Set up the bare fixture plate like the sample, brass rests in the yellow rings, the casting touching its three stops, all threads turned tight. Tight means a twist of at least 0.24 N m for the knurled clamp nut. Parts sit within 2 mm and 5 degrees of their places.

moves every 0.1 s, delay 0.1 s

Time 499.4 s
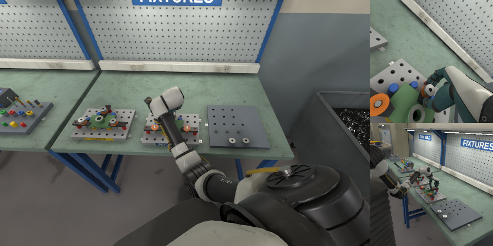C550 R484646390500600499485501599038t515520625i524573626m506573625r490541565l478539558e513622294 E470550

R499499499499442500500r500500501
R500498499499442500500
R499498498499442501500
R500498498499444501500t500506500i500494500m501496501
R500498498499449501500
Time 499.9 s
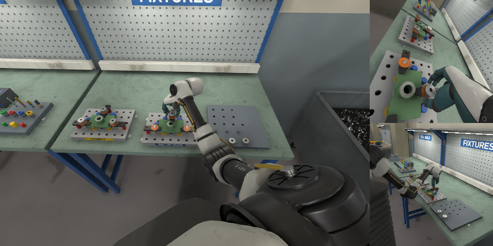C550 R483646390501600500408501539038t515521625i524573626m506573625r490541566l479539559e528616309 E470550

R500497499499453500500t500506500i500493500m500495500
R500497499500464500500t500501500i500493500m500494500
R499496498500478501500t500501499i500498499m500498499
R500497497500491500500t500509498i499496499m500497499r500500499
Rt500516496i499494498m500496498r500500497l500500497
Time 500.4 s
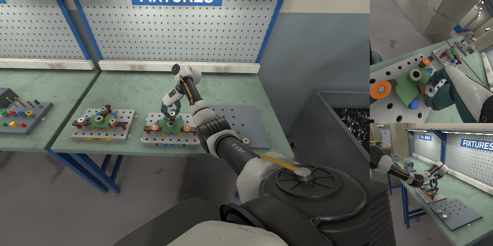C550 R484646389500600500405500469027t516524625i524566626m506567626r490541566l479539559e522600323 E470550

R500498499500511500500t501520494i498492497m500493497l501500497
R499498499500528500500t501518495i499491497r500500497
R499498498500541500500t501518495m499492497r500500497l501501498
R500498498500549500500l501500498
R500498499500555500500r500500497l500500498
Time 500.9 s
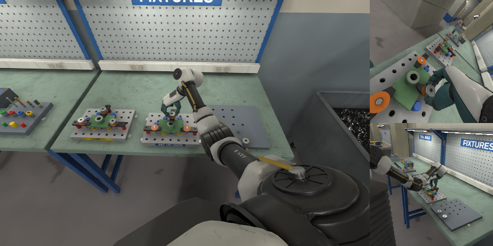C550 R484646389501600499400501499024t515527624i524565625m506567625r490541562l479540556e527608317 E470550

R499498499500558500500i498491498m500491497l500500498
R499498499500558500500r500501497l500500498
R500498499500557500500
R500498499500558499500r500501498l500501498
R500498499500558499500
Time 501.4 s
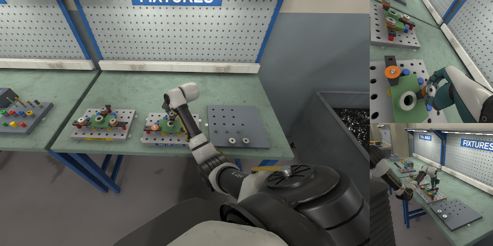C550 R484646390499600499445500583024t514528624i524566626m506568625r490541558l479540553e522622299 E470550

R500498499500558499500t503517495r500501498
R501498498500558498500
R501498498500558498500
R500498498500558499500
R501498498500557499500
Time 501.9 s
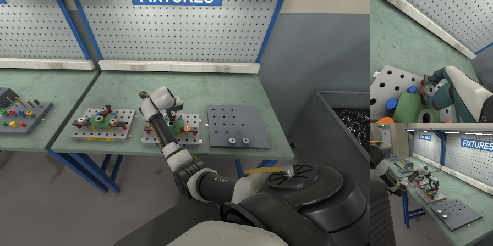C550 R484646390499600500542501591024t515528624i524566626m506567625r490542556l478541551e503618295 E470550

R501498498500553499500
R501498498500550500500
R501498498500538500500
R501498498500519500500
hold
